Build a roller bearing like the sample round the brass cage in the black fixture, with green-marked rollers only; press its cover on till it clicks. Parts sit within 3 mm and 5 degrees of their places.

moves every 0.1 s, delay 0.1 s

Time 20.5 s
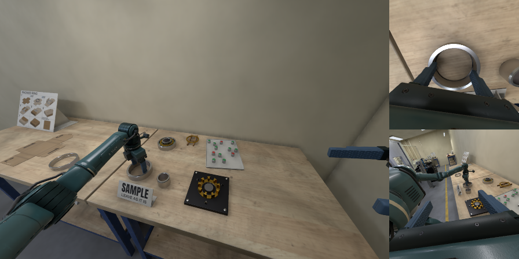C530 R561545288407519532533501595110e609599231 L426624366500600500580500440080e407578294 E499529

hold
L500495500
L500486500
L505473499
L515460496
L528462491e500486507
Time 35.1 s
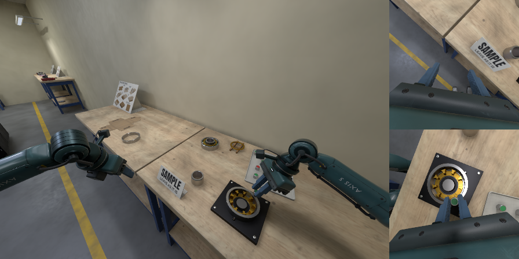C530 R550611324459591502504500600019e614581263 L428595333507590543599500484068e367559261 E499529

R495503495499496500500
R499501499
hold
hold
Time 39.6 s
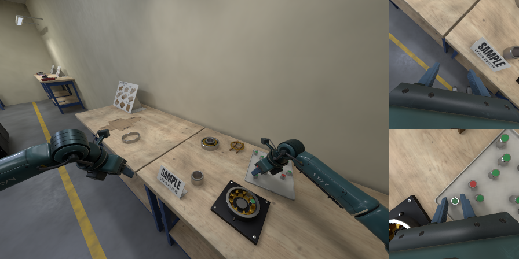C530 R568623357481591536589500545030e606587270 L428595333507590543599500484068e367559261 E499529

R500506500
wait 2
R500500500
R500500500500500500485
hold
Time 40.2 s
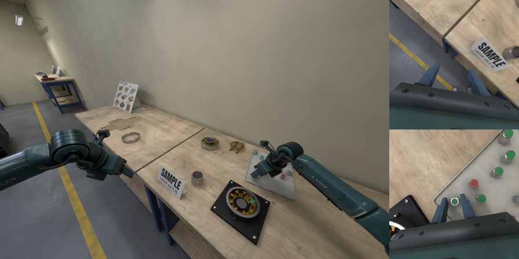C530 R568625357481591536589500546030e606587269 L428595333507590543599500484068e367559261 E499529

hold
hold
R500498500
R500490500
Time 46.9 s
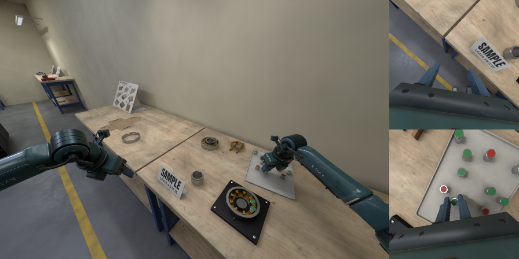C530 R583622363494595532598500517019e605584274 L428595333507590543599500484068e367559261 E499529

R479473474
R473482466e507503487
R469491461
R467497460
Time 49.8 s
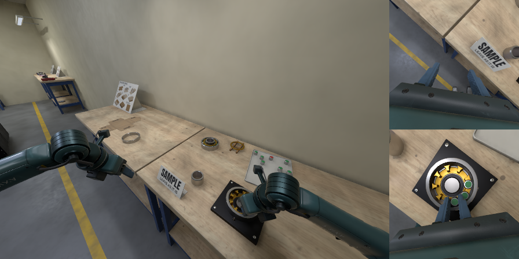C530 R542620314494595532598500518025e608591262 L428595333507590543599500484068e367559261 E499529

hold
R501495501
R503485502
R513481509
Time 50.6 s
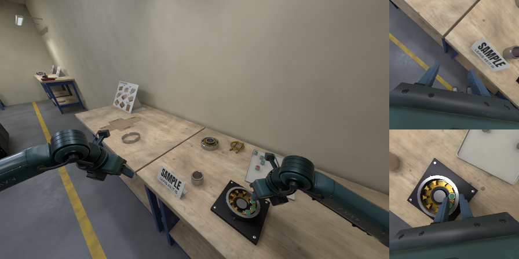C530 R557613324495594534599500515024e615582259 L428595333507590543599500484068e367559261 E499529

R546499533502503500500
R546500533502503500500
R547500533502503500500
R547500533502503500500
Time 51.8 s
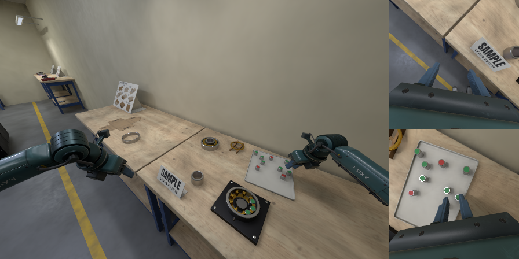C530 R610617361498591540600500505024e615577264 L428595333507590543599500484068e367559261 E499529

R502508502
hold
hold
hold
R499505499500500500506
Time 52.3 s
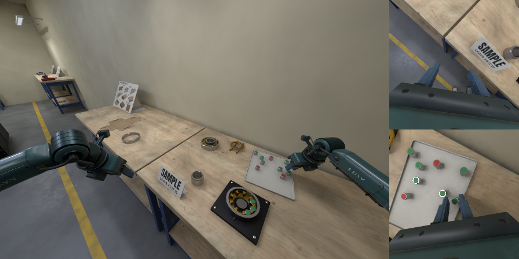C530 R612620362498591541600500505024e614578265 L428595333507590543599500484068e367559261 E499529

R499509499
R499511500
R500509500
R500505500
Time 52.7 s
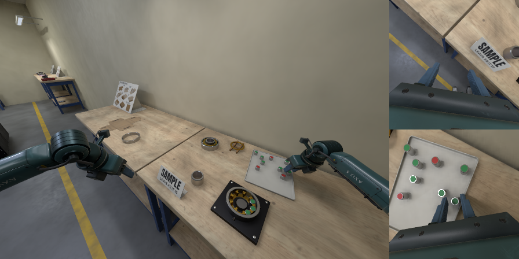C530 R611624362498591541600500505030e614579264 L428595333507590543599500484068e367559261 E499529

hold
hold
R499500500500500500485
hold
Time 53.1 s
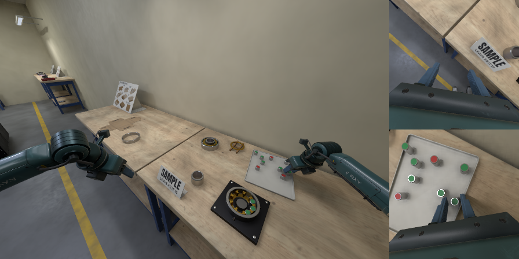C530 R611625362498591541600500505028e614579264 L428595333507590543599500484068e367559261 E499529

hold
hold
R500499500
R500490500
R498480498500501500500
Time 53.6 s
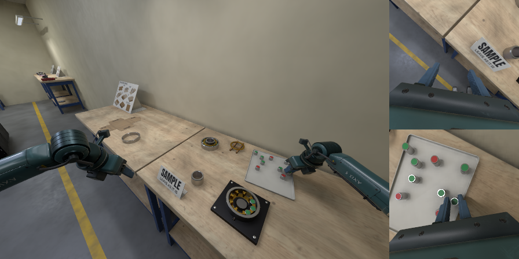C530 R611624362498591541600500505019e614579265 L428595333507590543599500484068e367559261 E499529

R488472492500504500500
R476470484500506500500
R465478478500508500500
R459488474499509501500
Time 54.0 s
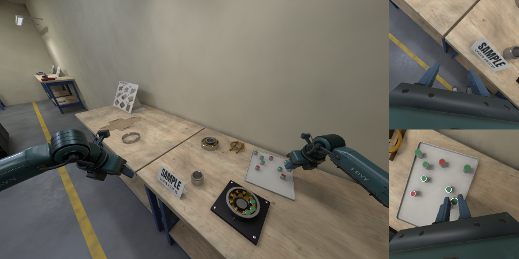C530 R606614359501591541600499500019e616576263 L428595333507590543599500484068e367559261 E499529

R455496471499509501500e500507493
R455498471500510500500
R455500471500510500500
R455500471499510500500
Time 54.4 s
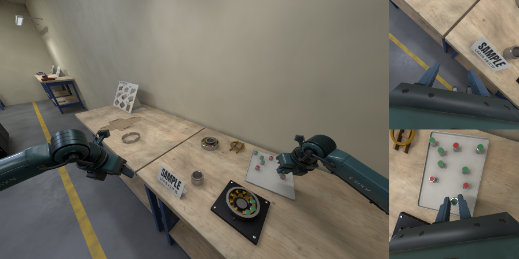C530 R588611347506591541599500486019e617578259 L428595333507590543599500484068e367559261 E499529

R455501471499510501500
R455500472500510501500
R455501471500510500500e482514517
R455500471499510500500e483505523
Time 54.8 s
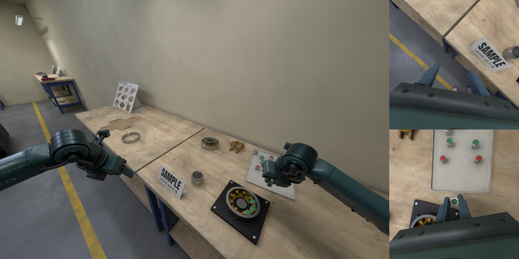C530 R569611335511591540596500472019e613584262 L428595333507590543599500484068e367559261 E499529

R455500471499510500500e483498528
R456500472500510500500e481496531
R457501473500509500500e477496533
R460502474499507500500e475495532
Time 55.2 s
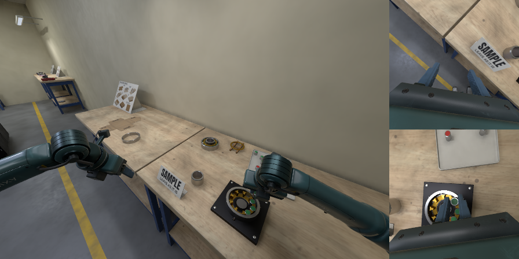C530 R550611323517591538591500458019e605585273 L428595333507590543599500484068e367559261 E499529

R470505481499505501500e479494524
R481506488500504501500e487496515
R492505494e494498506
R497502498
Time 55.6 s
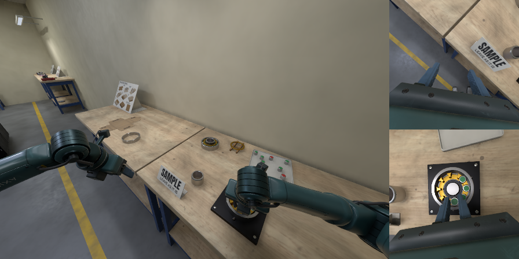C530 R536613314520591536587500450019e596582284 L428595333507590543599500484068e367559261 E499529

hold
hold
R500504500
R499509500e502496501
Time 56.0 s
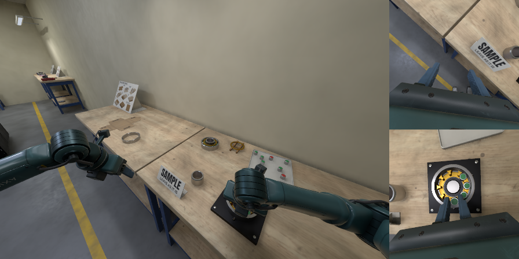C530 R536613314520591536587500450019e596583284 L428595333507590543599500484068e367559261 E499529

R499511500e503495501
R500509500e503496500
R500509500e503497500
R500509500e502496501
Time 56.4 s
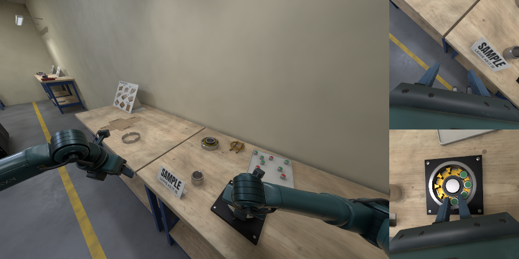C530 R536618314520591536587500450019e597581284 L428595333507590543599500484068e367559261 E499529

hold
R500502500
R500500500
hold
R500500500499500500510
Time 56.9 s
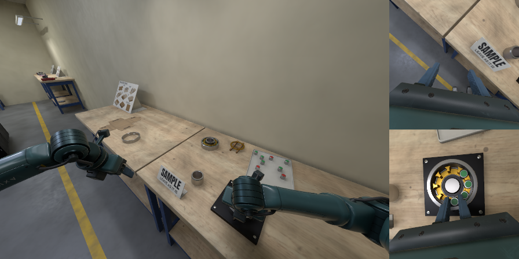C530 R536619314520591536587500450019e598580284 L428595333507590543599500484068e367559261 E499529

R500500500499500500505
hold
hold
R500498500
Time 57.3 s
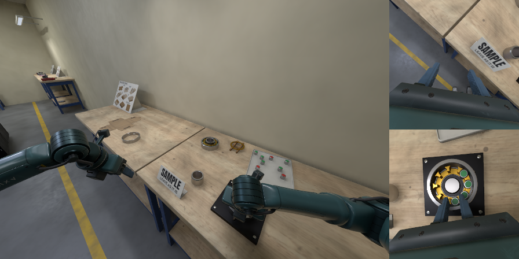C530 R536619314520592535587500450024e598580284 L428595333507590543599500484068e367559261 E499529

R501491501e501490504
R504484503e505480507
R516484512501502499500e514469504
R529488523500505499500e523472494
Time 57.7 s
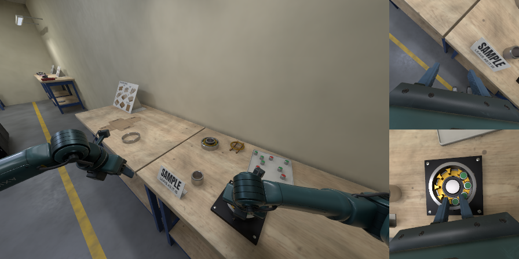C530 R536616315520591535587500450024e599576286 L428595333507590543599500484068e367559261 E499529

R538492530500507500500e524479486
R541496532500507500500
R542499532501507500500
R542499532501508499500
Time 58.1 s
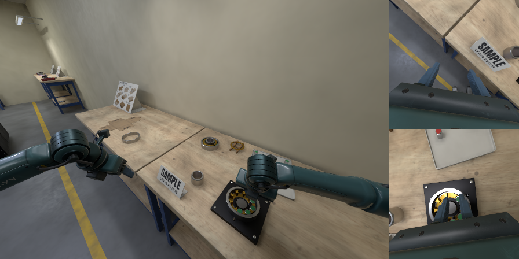C530 R551612326524591533582500443024e608567282 L428595333507590543599500484068e367559261 E499529

R541500532501508499500
R541499533501509499500
R541500532501509500500
R541500532501509500500
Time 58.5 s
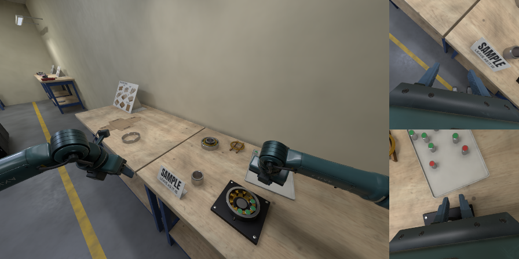C530 R571612341529591531573500432024e613563277 L428595333507590543599500484068e367559261 E499529

R541500532501508499500
R541500532501508499500
R541501532501508499500
R540503532501507499500
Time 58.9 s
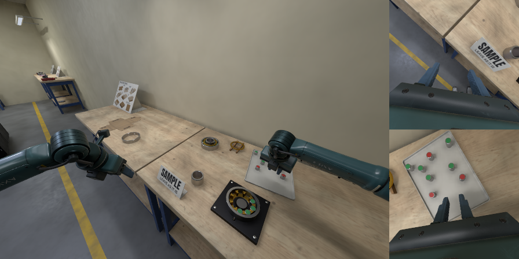C530 R586612353532590528566500425024e613563277 L428595333507590543599500484068e367559261 E499529

R537508530501507499500
R533513526501506500500
R521517518500504500500
R510517509500502499500
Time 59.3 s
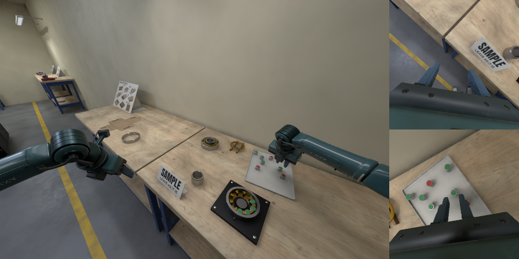C530 R603615365536590525557500418024e609563281 L428595333507590543599500484068e367559261 E499529

R502512503501501499500
hold
hold
R500500500
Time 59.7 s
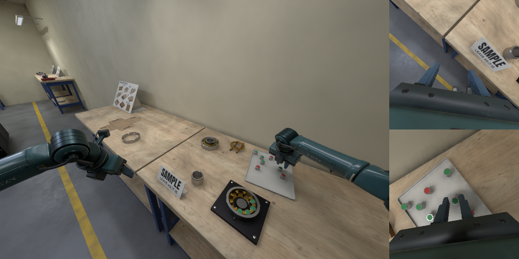C530 R605620368537590524556500417024e607565283 L428595333507590543599500484068e367559261 E499529

R500501500500500500506
R500505500
R499509500
R499511500
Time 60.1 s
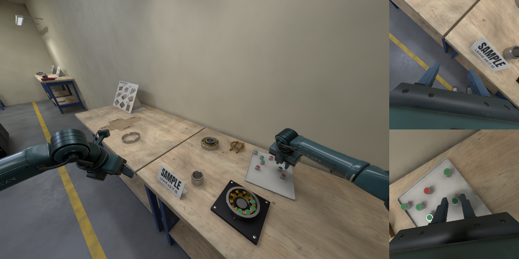C530 R605621368537590525556500417030e607565283 L428595333507590543599500484068e367559261 E499529

R500510499
R500506499
R500502500
hold
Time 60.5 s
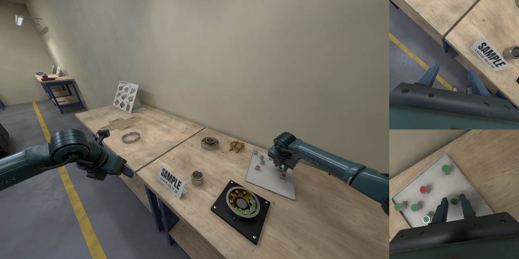C530 R605625367537590524555500417030e607567283 L428595333507590543599500484068e367559261 E499529

hold
R501500500500500500485
hold
hold
hold
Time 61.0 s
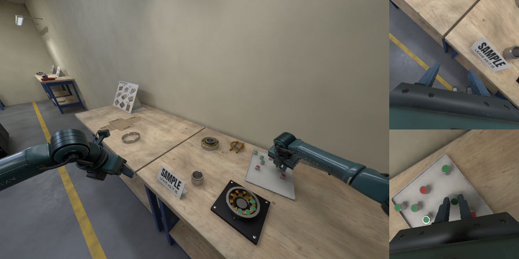C530 R605625368537590524556500417020e607567283 L428595333507590543599500484068e367559261 E499529

R500498500e501495501
R499490500
R497481498
R488473492500501500500
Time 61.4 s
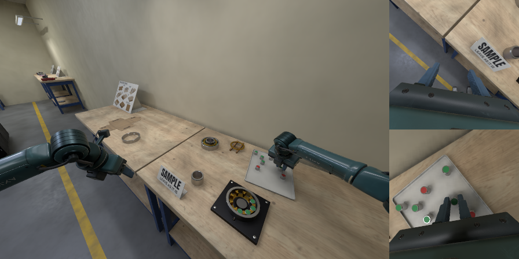C530 R605623368537590525555500417019e607565283 L428595333507590543599500484068e367559261 E499529

R477470485500503500500
R467477477500504500500
R460487473499504500500
R457495471499504500500
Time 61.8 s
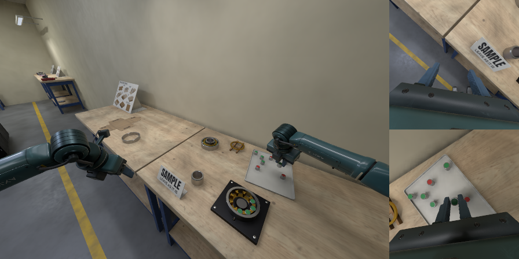C530 R594612360538590524552501415019e609562281 L428595333507590543599500484068e367559261 E499529

R455498470499504500500
R455500470499504500500
R456501470500505500500
R456501470500505500500e487506511
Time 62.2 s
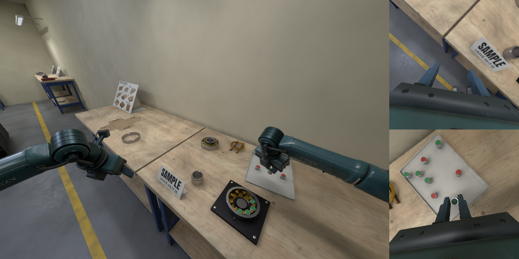C530 R576610348539590521547500412019e606565284 L428595333507590543599500484068e367559261 E499529

R455501469499505500500e485499515
R455500470499504501500e483488519
R455501470499504501500e481483521
R456500470500504500500e476482523
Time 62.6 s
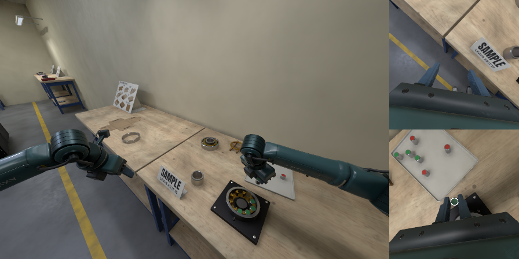C530 R559611337540590519542500409019e602564289 L428595333507590543599500484068e367559261 E499529

R456501470500504500500e472480524
R457501472499504500500e470480523
R461502474499504500500e469479521
R471505480e473481516
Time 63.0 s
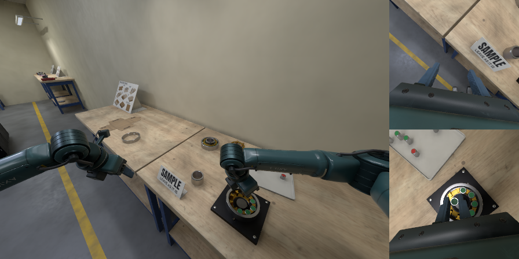C530 R539611323541590516536500407019e587554301 L428595333507590543599500484068e367559261 E499529

R482507487e481487510
R492505494e492494504
hold
R500500500
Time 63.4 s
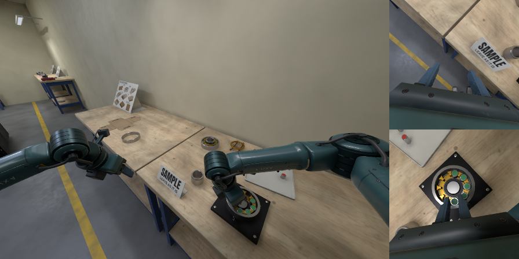C530 R532613319542590515535500406019e582549303 L428595333507590543599500484068e367559261 E499529

R500501500500501500500
hold
hold
R500503501
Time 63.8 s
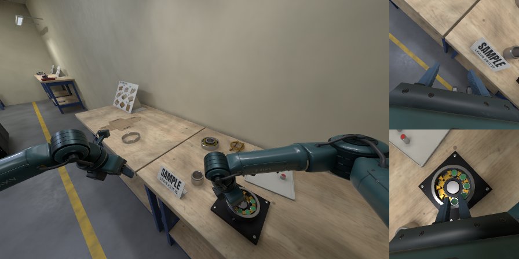C530 R532613319542590515534500406019e582550303 L428595333507590543599500484068e367559261 E499529

R500507501
R500510501
R499510500
R499509500
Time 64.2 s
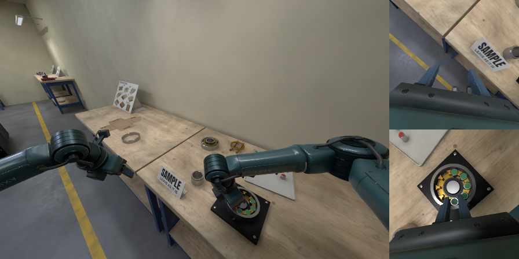C530 R532616319542590515534500406019e582551303 L428595333507590543599500484068e367559261 E499529

R500508500
R500505500
R500502500
hold
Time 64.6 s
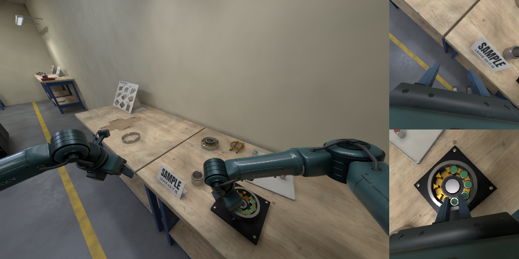C530 R532619319542590515534500406019e582553303 L428595333507590543599500484068e367559261 E499529

hold
R500500500500500500510
R500500500500500500505
hold
hold
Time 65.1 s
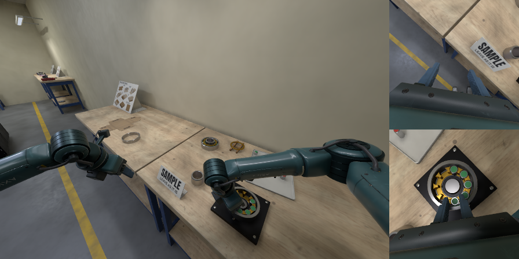C530 R532619319542590515534500406026e581553303 L428595333507590543599500484068e367559261 E499529

R501495501
R502486502500499500500
R510482511500497500500
R523485525500493500500
